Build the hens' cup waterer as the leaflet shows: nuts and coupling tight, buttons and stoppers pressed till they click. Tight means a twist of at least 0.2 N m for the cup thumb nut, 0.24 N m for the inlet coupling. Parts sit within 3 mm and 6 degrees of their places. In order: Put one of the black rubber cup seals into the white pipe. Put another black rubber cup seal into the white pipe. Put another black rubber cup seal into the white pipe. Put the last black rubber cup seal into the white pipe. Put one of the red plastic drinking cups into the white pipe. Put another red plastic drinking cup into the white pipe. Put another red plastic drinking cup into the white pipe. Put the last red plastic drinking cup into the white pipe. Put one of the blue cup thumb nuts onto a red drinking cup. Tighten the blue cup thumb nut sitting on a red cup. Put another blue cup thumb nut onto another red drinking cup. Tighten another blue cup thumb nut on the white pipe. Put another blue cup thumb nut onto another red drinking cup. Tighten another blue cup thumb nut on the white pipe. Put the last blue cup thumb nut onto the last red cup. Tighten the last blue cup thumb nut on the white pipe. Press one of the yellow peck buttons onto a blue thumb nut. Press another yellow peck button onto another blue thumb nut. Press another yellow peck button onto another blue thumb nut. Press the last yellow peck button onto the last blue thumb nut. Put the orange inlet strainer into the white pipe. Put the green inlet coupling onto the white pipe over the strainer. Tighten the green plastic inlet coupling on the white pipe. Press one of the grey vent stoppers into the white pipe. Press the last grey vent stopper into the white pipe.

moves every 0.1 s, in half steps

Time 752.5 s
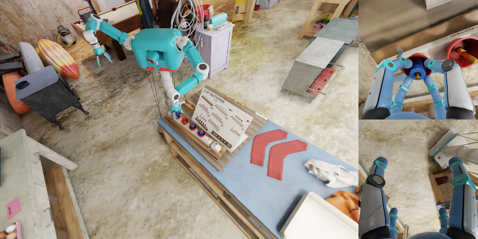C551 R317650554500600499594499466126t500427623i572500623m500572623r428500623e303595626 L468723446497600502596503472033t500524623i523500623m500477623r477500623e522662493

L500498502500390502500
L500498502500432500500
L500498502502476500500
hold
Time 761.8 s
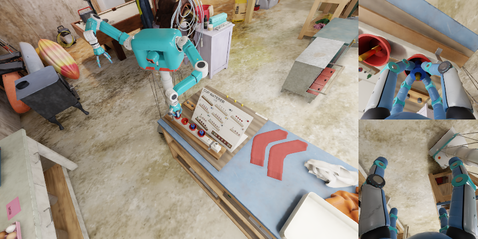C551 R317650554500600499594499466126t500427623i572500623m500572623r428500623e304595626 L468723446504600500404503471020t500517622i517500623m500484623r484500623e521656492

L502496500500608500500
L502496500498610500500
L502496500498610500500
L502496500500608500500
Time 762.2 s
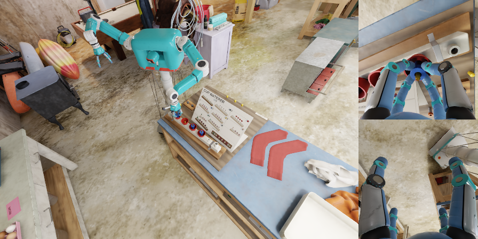C551 R317650554500600499594499466126t500427623i572500623m500572623r428500623e304595626 L468723447502600497414503551020t500517622i517500623m500484623r484500623e522655492

L502496500500608500500
L502496500498610500500
L502496500498610500500
L502496500500610500500
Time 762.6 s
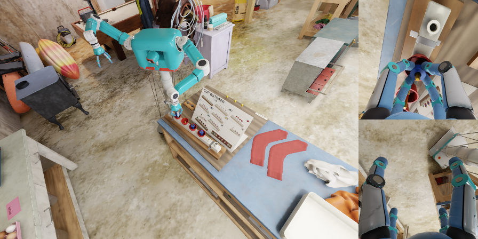C551 R317650554500600499594499466126t500427623i572500623m500572623r428500623e304595626 L468723446499600497479503598020t500517622i517500623m500484623r484500623e524654492

L502496500500610500500
L500496500498608500500
L500496500498602500500
L500496500500564500500
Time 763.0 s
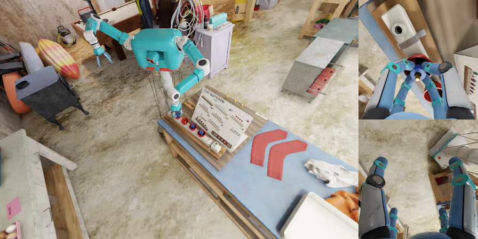C551 R317650554500600499594499466126t500427623i572500623m500572623r428500623e304595626 L468724446497600498548503587020t500517622i517500623m500483623r484500623e524653492

L500496500500522500500
hold
hold
L500496500500496500500t500493497i489500495m500511495r512500495
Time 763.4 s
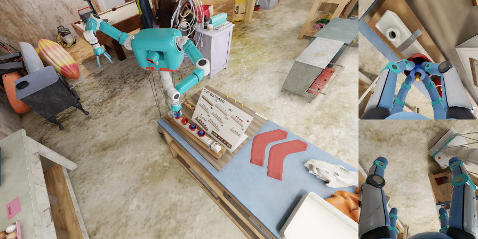C551 R317650554500600499594499466126t500427623i572500623m500572623r428500623e304595626 L468724446497600499564503577020t500517622i517500623m500484623r484500623e524653492

L500496500500490500500t500501500i499500500m500501500r501500500
L500496502500476500500t500502500i501500500m500499500r499500500
L500496502500458500500t500502500i502500500m500497500r497500500
L500498502500428500500t500503499i503500499m500496499r497500499
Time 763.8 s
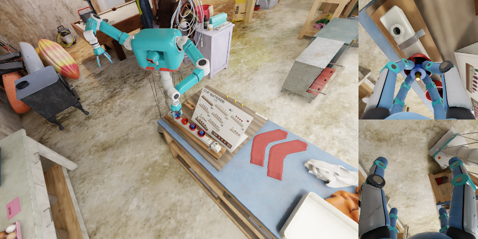C551 R317650554500600499594499466126t500427623i572500623m500572623r428500623e304595626 L468723446497600498549503587024t500519623i519500623m500482623r482500623e524653492

L500498502500400500500t500503500i503500500r497500500
L500498502500388500500i503500500r497500500
L500498502500386500500t500501500m500498500r497500500
L500498502500386500500t500501500i502500500
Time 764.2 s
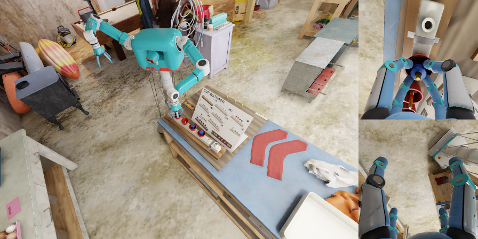C551 R317650554500600499594499466126t500427623i572500623m500572623r428500623e304595626 L468723446500600496471503596030t500522623i522500623m500478622r479500623e523654492

L500498502500386502500m500498501r498500500
L502498502500386502500t500501501
L502498502502386500500
L500496500500386500500
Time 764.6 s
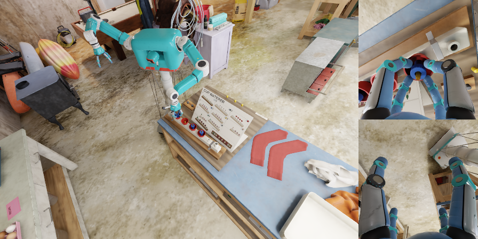C551 R317650554500600499594500466126t500427623i572500623m500572623r428500623e304595626 L468723446503600498408503540033t500523623i523500623m500477623r477500623e522655492

L498496500500386500500
L500498502500386502500
L502498502500386502500
L502498500500386500500t500501500
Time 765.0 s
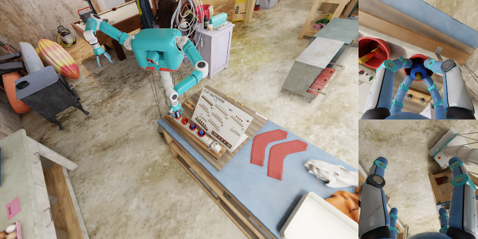C551 R317650554500600499594499466126t500427623i572500623m500572623r428500623e304595626 L468723446503600500410503456033t500523623i523500623m500477623r477500623e521657492

L500498500500386500500
L498498502500384500500
L500496502502384500500
L502496502502386500500
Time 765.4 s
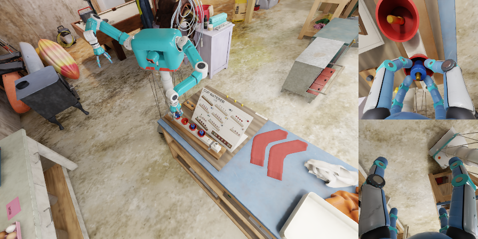C551 R317650554500600499594499466126t500427623i572500623m500572623r428500623e304595626 L468723446502600503475503403034t500524623i523500623m500477623r477500623e520659492

L502498500500386500500
L500498500500386500500
L500498502500386500500
L502498502500386500500
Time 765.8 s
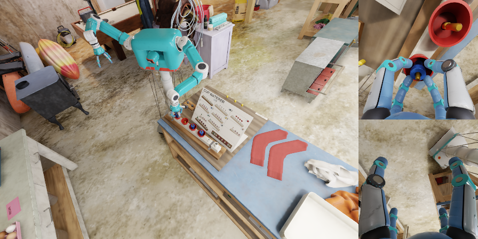C551 R317650554500600499594499466126t500427623i572500623m500572623r428500623e304595626 L468723446499600504558503418034t500523623i523500623m500477623r477500623e521660493

L502496500500386500500
L500496500500386500500
L500498502500394500500
L500498502500434502500
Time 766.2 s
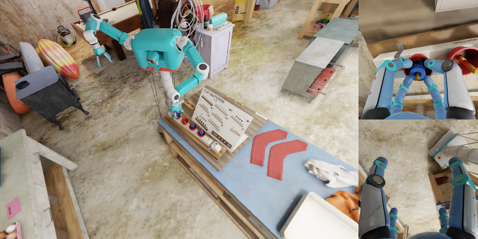C551 R317650554500600499594499466126t500427623i572500623m500572623r428500623e304595626 L468723446497600502599503489034t500524623i523500623m500477623r477500623e523662494

hold
L502498502500496500500
L500498502
hold
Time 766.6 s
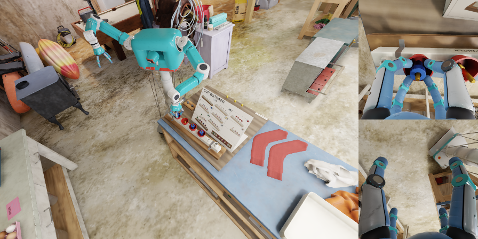C551 R317650554500600499594499466126t500427623i572500623m500572623r428500623e304595626 L468723446497600501600503499033t500523623i523500623m500477623r477500623e523663494

Lt500496500i496500500m500505500r504500500
L500496500500504500500t500495500i495500500r505500500
L500496500500510500500t500495500m500506500
L500498502500524500500t500495500i495500500m500506500r505500500
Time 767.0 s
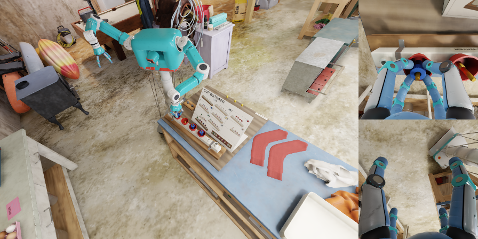C551 R317650554500600499594499466126t500427623i572500623m500572623r428500623e304595626 L468723446497600502600503497027t500520623i520500623m500480624r480500623e523662494

L502498502500542500500t500499500i499500500m500501500r505500500
L502498502500568500500t500494497i491500496m500509495r509500496
L500498502498590500500t500489494i483500491m500518490r516500491
L500498502498600500500t500488493i482500490m500519489r517500490
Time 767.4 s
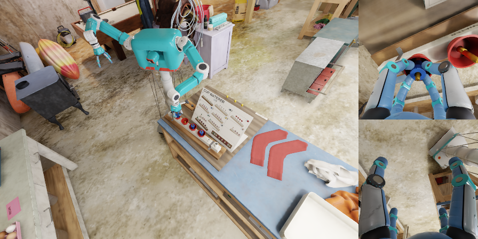C551 R317650554500600499594499466126t500427623i572500623m500572623r428500623e304595626 L468723446498600503591503458023t500518623i518500623m500481623r482500624e522661493

L500496502500604500500t500490495i485500493m500517492r515500492
L500496502500604498500
L502496502498602500500
L502496502498604500500
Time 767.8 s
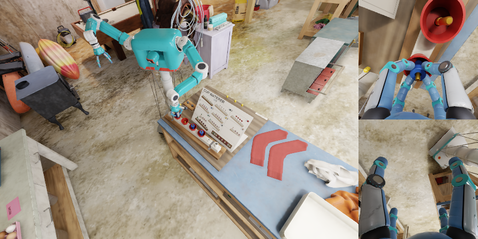C551 R317650554500600499594499466126t500427623i572500623m500572623r428500623e304595626 L468724446500600503526503403022t500517622i517500622m500483623r483500623e521660492

L502496502500604500500
L502496502500604498500t500489495i484500492m500518491r517500491
L502496502498602500500t500487493i481500490m500520489r519500489
L502496502498604500500t500486492i479500488m500522487r521500487
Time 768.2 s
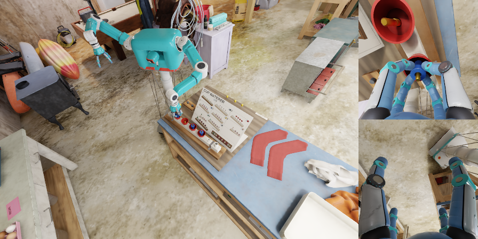C551 R317650554500600499594499466126t500427623i572500623m500572623r428500623e304595626 L468724446502600502450503414021t500517622i517500622m500483623r483500623e521658492

L502496502500604500500r521500488
L502496500500602500500i480500489
L502496500498598500500t500486493m500521488
L502496502498582500500
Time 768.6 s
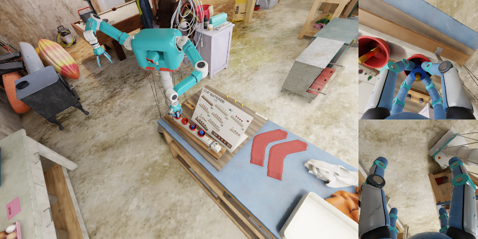C551 R317650554500600499594499466126t500427623i572500623m500572623r428500623e304595626 L468724446503600500404503473021t500517622i517500622m500483623r483500622e521656492

L502496500500564500500
L502496500500556500500
L502496500498554500500
L502496500498554500500
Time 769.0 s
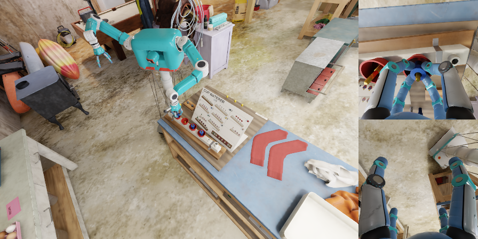C551 R317650554500600499594499466126t500427623i572500623m500572623r428500623e304595626 L468724446503600498402503518021t500517622i517500622m500483622r483500622e522656492

L502496500500554500500
L502496500500554500500
L502496500498554500500
L502496502498554498500
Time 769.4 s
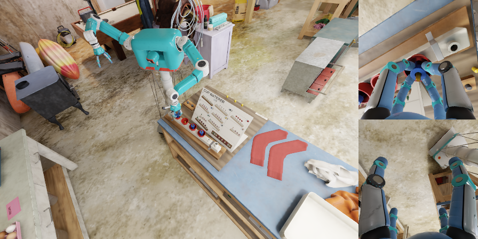C551 R317650554500600499594499466126t500427623i572500623m500572623r428500623e304595626 L468724446502600497417503555020t500517622i517500622m500484622r483500622e522655492

L502496502500554498500
L500496500500542500500
L500496502500526500500
L500496502500520500500
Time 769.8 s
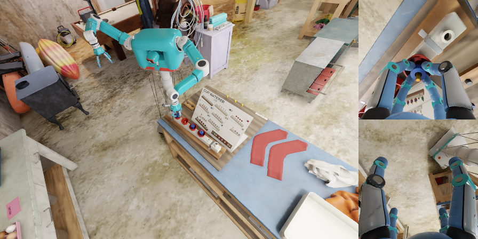C551 R317650554500600499594499466126t500427623i572500623m500572623r428500623e304595626 L468724446501600497436503577020t500517622i517500622m500484622r484500622e523654492

L500496502500520500500
L500498502500500500500
hold
hold
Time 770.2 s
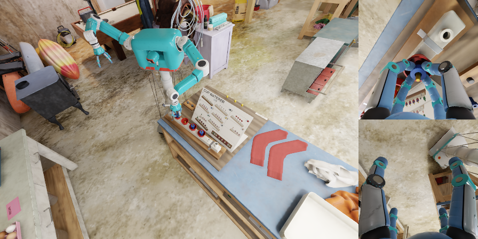C551 R317650554500600499594499466126t500427623i572500623m500572623r428500623e304595626 L468724446501600497438503578020t500517622i517500622m500484622r484500622e523654492

hold
hold
Li481501490m500519490r519501490
Lt500493497i491500496m500509496r510500496
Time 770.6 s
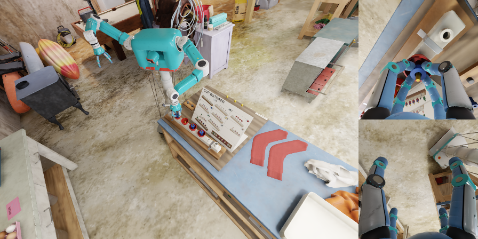C551 R317650554500600499594499466126t500427623i572500623m500572623r428500623e304595626 L468724446501600497438503579020t500517622i517500622m500484622r484500622e523654492

Lt500501500i500500501m500500501r500500501
Lt500502500i502500500m500499500r499500500
Lt500503500i503500500m500498500r497500500
Lt500503500i503500499m500497499r496500499
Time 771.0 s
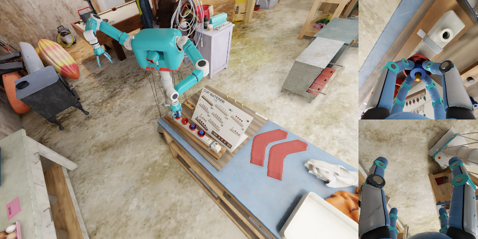C551 R317650554500600499594499466126t500427623i572500623m500572623r428500623e304595626 L468724446501600497439503579024t500519623i519500623m500482623r482500623e523654492

Lt500506500i506500500m500493500r493500500
Li506500500m500493500
Lt500505501r495500501
Lt500505501r496500501
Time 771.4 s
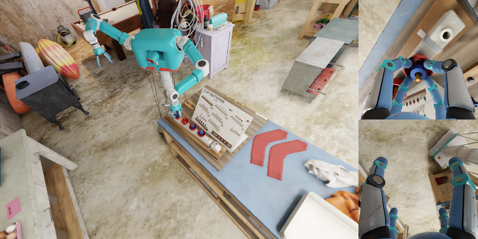C551 R317650554500600499594499466126t500427623i572500623m500572623r428500623e304595626 L468724446501600497439503579033t500523622i524500623m500476623r477500622e523654492

Lt500505502r496500501
L500482502t500506502r496500501
L502460502i501500501m500498501r496500501
L502432504500492500500t500502500r499500500
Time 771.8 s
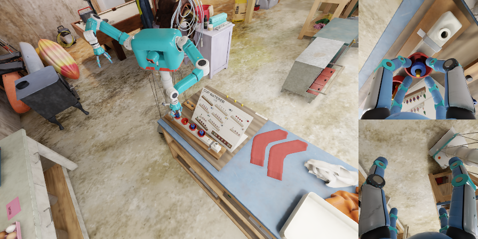C551 R317650554500600499594499466126t500427623i572500623m500572623r428500623e304595626 L468721446501600497439503579039t500527624i525500623m500475623r474500623e523652492

L500412508500480500500t500499500
L503416516500458502500t500498499r501500500
L505434524500432502500
L515454535500416502500
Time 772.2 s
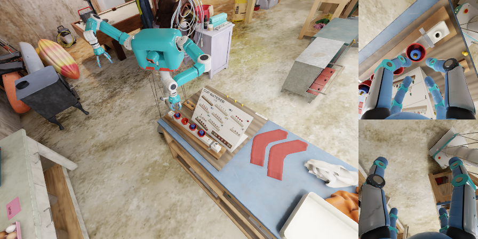C551 R317650554500600499594499466126t500427623i572500623m500572623r428500623e304595626 L468705449501600497422503562040t500527623i526500623m500474623r473500623e527645492

L528470549500410504500
L547480562500406504500
L561482570500406502500
L569484573500408502500
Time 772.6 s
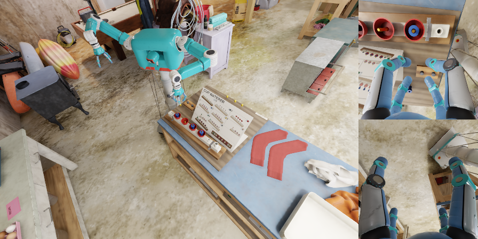C551 R317650554500600500594499466126t500427623i572500623m500572623r428500623e304595626 L478698462501600497401501489040t500526623i526500623m500474623r474500623e540640500

L571486575502408504500
L573488573502406504500
L575488573502406502500
L573492571502408502500
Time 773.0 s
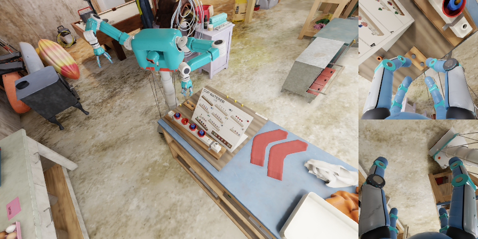C551 R317650554500600500594499466126t500427623i572500623m500572623r428500623e304595626 L492696476501600498425499434040t500526623i526500623m500474623r474500623e555632515

L573496571502408502500
L575510565502408502500
L574528557502408502500
L568552545502408502500
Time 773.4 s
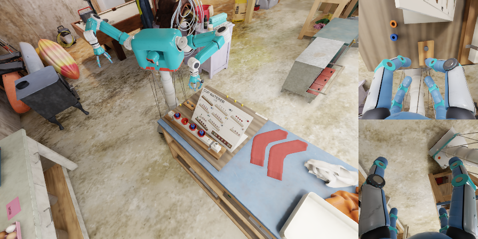C551 R317650554500600499594499466126t500427623i572500623m500572623r428500623e304595626 L510698492500600499494499400040t500526623i526500623m500474623r474500623e564620534

L557570530500408502500
L551582518500408500500
L546588510502408500500
L542590508502408502500
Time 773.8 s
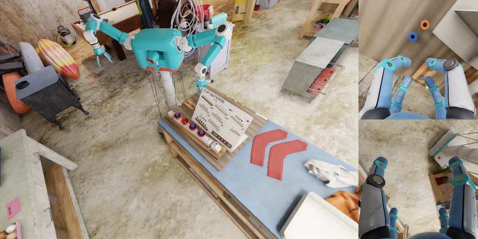C551 R317650554500600499594499466126t500427623i572500623m500572623r428500623e303595626 L522716497500600500560500420040t500526623i526500623m500474623r474500623e565620537

L540588508500408502500
L534574509500424500500
L526554507500448500500
L516530503500472500500
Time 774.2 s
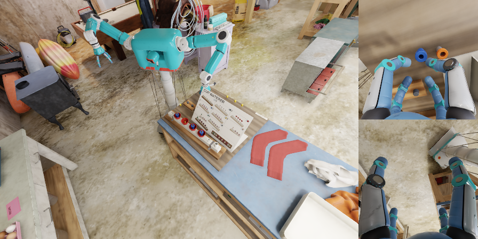C551 R317650554500600499594499466126t500427623i572500623m500572623r428500623e303595626 L530733499500600500593501464040t500526623i526500623m500474623r474500623e566627534

L506510502
hold
hold
L506512500t500499500m500501500r501500500
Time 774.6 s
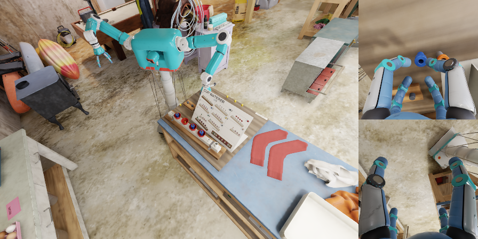C551 R317650554500600499594499466126t500427623i572500623m500572623r428500623e303595626 L530734499500600500595500468040t500526623i526500623m500474623r474500623e566628534

L512528498
L510534500e497522486
L506532500e497520486
L500518500
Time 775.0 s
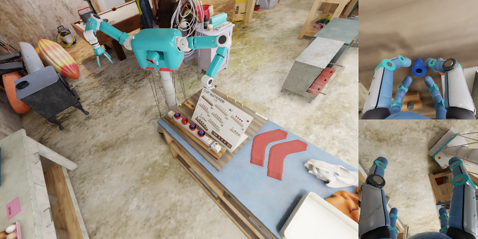C551 R317650554500600499594500466126t500427623i572500623m500572623r428500623e303595626 L532741499499600500595501468038t500526623i526500623m500474623r474500623e566632532

hold
hold
hold
Lt500496500i495500500m500505500r505500500
Lt500489500i488500500m500511500r511500500
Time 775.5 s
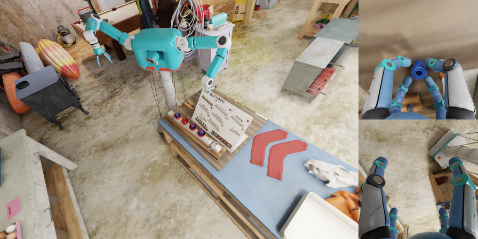C551 R317650554500600499594499466126t500427623i572500623m500572623r428500623e303595626 L532742499500600500595500468037t500525623i526500623m500475623r475500623e566633531

Lt500497499i494500498m500506498r506500498
L500498500t500498500i497500499m500503499r503500499
Lt500499500i498500499m500502499r502500499
Lt500494499i493500498m500507498r507500498
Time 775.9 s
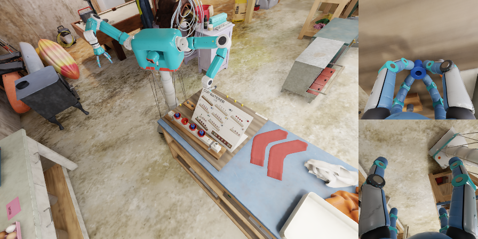C551 R317650554500600499594499466126t500427623i572500623m500572623r428500623e303595626 L532742499500600500595500468025t500520623i519500623m500481623r481500622e566633531

Lt500493498i490500497m500510497r510500497
hold
Lr508500497
hold
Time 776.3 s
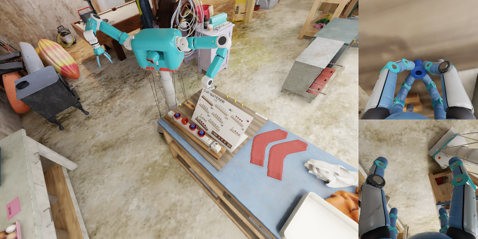C551 R317650554500600499594499466126t500427623i572500623m500572623r428500623e303595626 L532742499500600500595500468021t500518623i517500623m500483623r483500623e566633531

L500494500
L500472502
L500446502500498500500
L502420502500494500500
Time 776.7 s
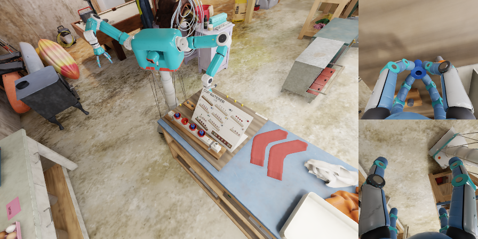C551 R317650554500600499594500466126t500427623i572500623m500572623r428500623e304595626 L532737499500600500595500468021t500518623i517500623m500483623r483500623e566629533

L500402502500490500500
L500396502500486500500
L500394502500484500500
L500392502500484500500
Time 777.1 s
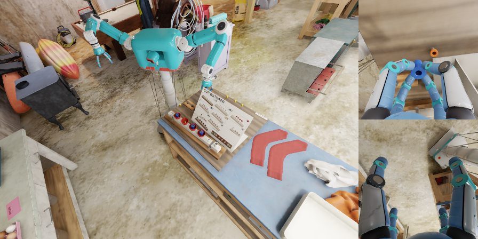C551 R317650554500600499594500466126t500427623i572500623m500572623r428500623e304595626 L532715499500600500598500478021t500518623i517500623m500483623r483500623e565613543

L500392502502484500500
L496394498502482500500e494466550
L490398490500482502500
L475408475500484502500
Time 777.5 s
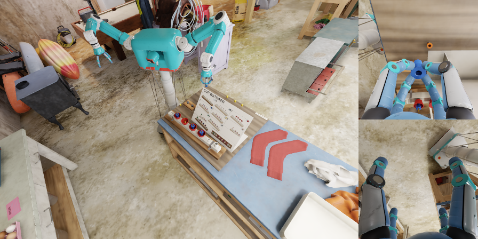C551 R317650554500600500594500466126t500427623i572500623m500572623r428500623e304595626 L531692498500600500600500491021t500518623i517500623m500483623r483500623e563605554

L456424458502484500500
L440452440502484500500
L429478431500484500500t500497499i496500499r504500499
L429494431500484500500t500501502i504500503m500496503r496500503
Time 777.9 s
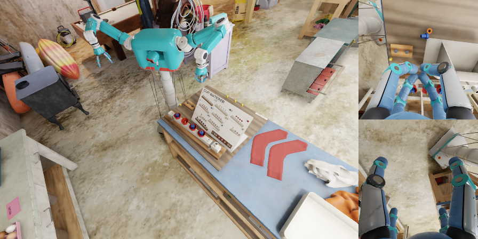C551 R317650554500600499594499466126t500427623i572500623m500572623r428500623e303595626 L518681486500600501600500503009t500513621i510500620m500491620r490500620e564613541

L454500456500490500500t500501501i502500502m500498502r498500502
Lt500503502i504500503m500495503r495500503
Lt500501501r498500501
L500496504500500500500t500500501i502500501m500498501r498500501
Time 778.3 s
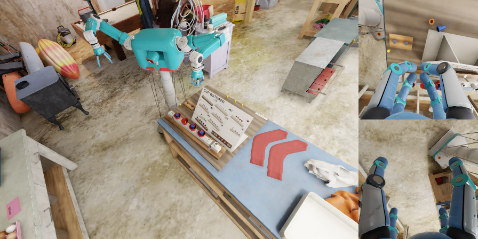C551 R317650554500600499594499466126t500427623i572500623m500572623r428500623e304595626 L513681480500600501600500508015t500515623i513500623m500487623r487500623e563620532

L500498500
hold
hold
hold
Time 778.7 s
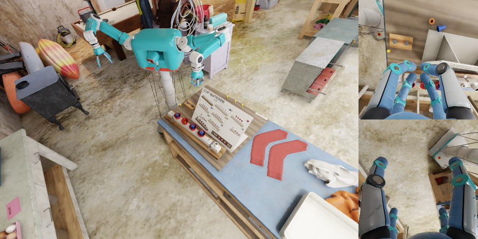C551 R317650554500600499594499466126t500427623i572500623m500572623r428500623e304595626 L512681480500600501600500508015t500514623i514500623m500486623r486500623e563620531

L511500524498498500500t500508500i508500500m500492500r492500500
L522502545498494502500t500513500i513500500m500487500r487500500
L539510562496492502500i512500500m500488500
L553522568496490502500
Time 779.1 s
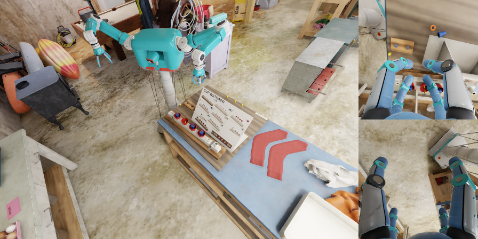C551 R317650554500600500594500466126t500427623i572500623m500572623r428500623e304595626 L516682486499600500599501511031t500523623i521500623m500479623r479500623e564612542

L562538554496488504500t500502500
L569554527496488504500
L570564499496488502500
L565568479496488502500
